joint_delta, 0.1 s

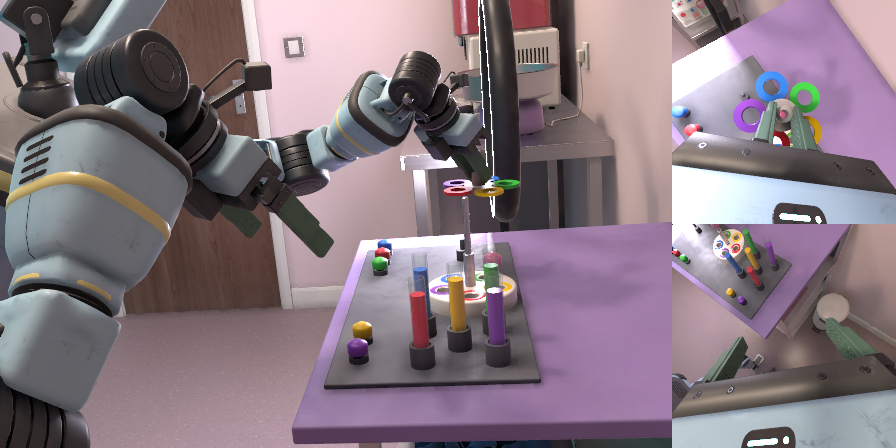R joints 98 44 -32 131 -91 99 27, 428 -153 277, 39 47 -79, 77 -64 0, 110. L joints 94 50 -43 96 -141 109 66, 605 442 193, 41 42 -81, 71 -70 0, 21. Torso joints 403. Camera 641 -867 482, -21 94 -26, 98 19 -11

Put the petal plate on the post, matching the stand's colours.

R498501500501499499500500 L566467421459503542603494
